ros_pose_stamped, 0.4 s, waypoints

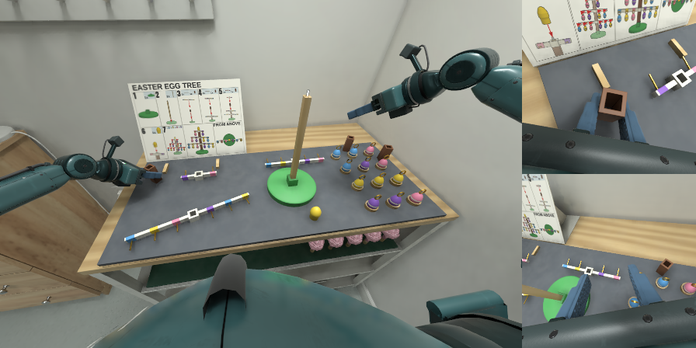R 550 -363 1116, 68 32 -66, 43 -90 0, 56. L 604 302 907, 57 -42 -71, -59 -81 1, 26. Base. Camera 110 -12 1339, 71 -10 -70, -14 -99 0
right_pose: {position: {x: 0.5503, y: -0.3630, z: 1.1162}, orientation: {x: -0.890, y: -0.199, z: -0.400, w: 0.089}}
right_gripper: {position: 0.0555}
left_pose: {position: {x: 0.6042, y: 0.3019, z: 0.9069}, orientation: {x: 0.879, y: -0.287, z: 0.362, w: 0.122}}
left_gripper: {position: 0.0265}
base: {forward: 0.0000, left: 0.0000, turn_left: 0.000}

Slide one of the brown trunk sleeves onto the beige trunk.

right_pose: {position: {x: 0.5501, y: -0.3631, z: 1.1163}, orientation: {x: -0.890, y: -0.199, z: -0.401, w: 0.089}}
left_pose: {position: {x: 0.5980, y: 0.2730, z: 0.9672}, orientation: {x: 0.869, y: -0.312, z: 0.360, w: 0.132}}
left_gripper: {position: 0.0001}
base: {forward: 0.0000, left: -0.0001, turn_left: 0.000}
